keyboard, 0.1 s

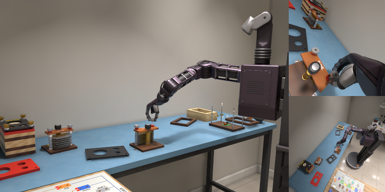R 46 321 1334, 0 100 0, -82 0 57, 18, tips 13 23 104, 20 52 105, 6 54 105, -8 34 50, -17 31 48. Base. Camera 455, 0 15 99, 100 -1 0

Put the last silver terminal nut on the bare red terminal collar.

> f5 x15
